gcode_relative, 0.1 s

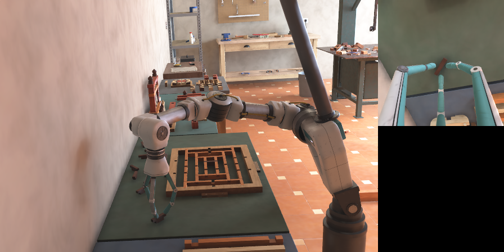R 708 176 38, 4 -1 -100, -73 69 -3, 32, tips 0 -23 199, 19 11 200, -19 11 200. Base. Camera 548 1380 710, 3 -96 -29, -100 -1 -6

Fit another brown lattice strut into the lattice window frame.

G91 G1 X0.0 Y0.1 Z-3.3 A0.0 B0.0 C0.0 S32.3
